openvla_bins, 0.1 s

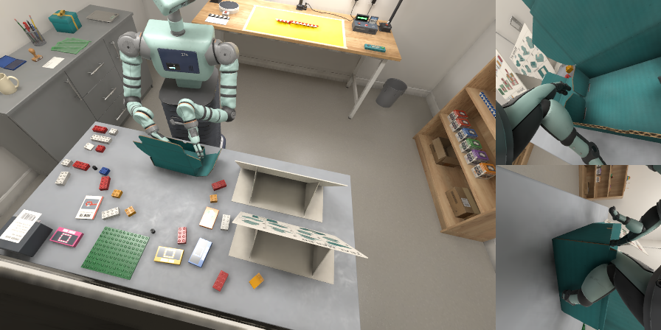R -427 -52 1121, -14 96 23, 99 14 2, 36, tips 13 15 104, 17 66 104, 4 60 104. L -260 -81 1117, -6 58 81, -47 -73 49, 81, tips 13 32 88, 18 -110 90, 4 -111 91. Base. Camera 1741, 7 -57 -82

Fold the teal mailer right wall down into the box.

128 129 128 128 128 128 66 128 127 128 128 129 128 128 128 128 128 128 128 128 128 128 255 128 128 128 128 128 128 128 128 128 128 128 128
